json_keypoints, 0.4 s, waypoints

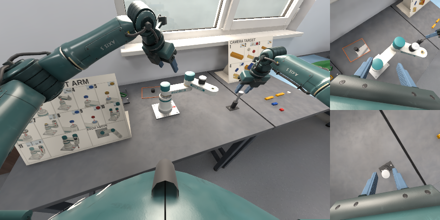R 625 -413 128, 26 -2 -96, -3 -100 1, 42. L 587 -13 279, 45 -35 -82, -61 -79 0, 67. Base. Head 0 45. Camera 111 0 496, 71 0 -71, 0 -100 0
{"right": {"points": [593.1, -410.8, 243.3, 625.4, -382.4, 127.1, 623.7, -444.0, 127.9]}, "left": {"points": [532.2, 29.8, 377.2, 560.0, -46.9, 279.1, 613.2, 21.6, 279.0]}, "base": [0.0, 0.0, 0.000], "head": [0.001, 0.787]}

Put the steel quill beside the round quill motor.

{"right": {"points": [593.1, -410.8, 237.3, 625.4, -382.4, 121.1, 623.7, -444.0, 121.9]}, "base": [-0.1, 0.1, 0.000]}
